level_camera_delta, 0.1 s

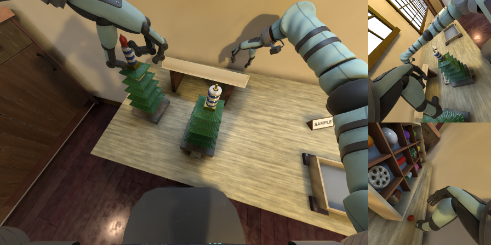R 252 366 495, 0 100 0, -81 0 59, 48, tips 13 9 104, 17 70 105, 3 70 105. L -81 158 202, 0 100 1, -97 0 -24, 30, tips 12 -10 91, 13 -69 91, 5 -37 62. Base. Head 0 46. Camera 452, 0 89 46, 100 0 0

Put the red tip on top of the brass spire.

R500530500500500500486t500505500i500493500m500491500 L500500500500500500501t500500500i500500500m500500500 B500500500
